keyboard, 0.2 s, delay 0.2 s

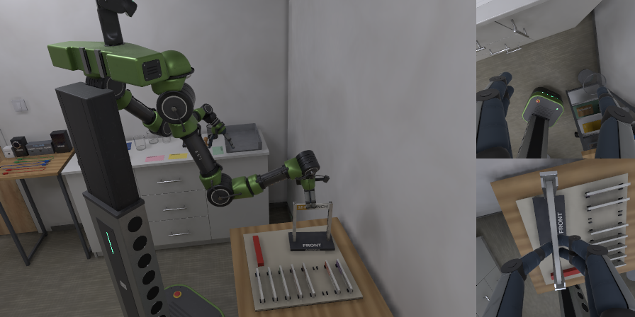R 247 851 1143, 11 99 -9, -5 -9 -99, 3, tips 0 -10 144, 12 9 146, -12 9 146. L -158 898 1842, 5 100 5, 95 -3 -30, 126, tips 0 75 145, 12 -74 147, -12 -74 147. Base. Camera 1870, -3 47 88, 100 6 0

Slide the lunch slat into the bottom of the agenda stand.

R> d1 f44 w1 x3
